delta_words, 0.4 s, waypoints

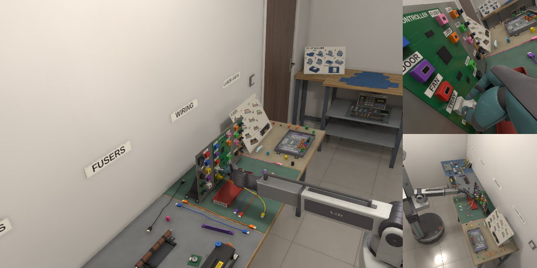R 48 994 1418, -76 39 52, 60 11 80, 0, tips 13 37 121, 16 61 122, 7 32 70, -8 29 63, -17 31 56. Base. Camera 1964, -3 47 88, 100 6 0

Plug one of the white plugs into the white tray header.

R left 5 away 3 tipnear 4 tipright 1t505519492i503479493m500500500r500500499l501500501 B500500500
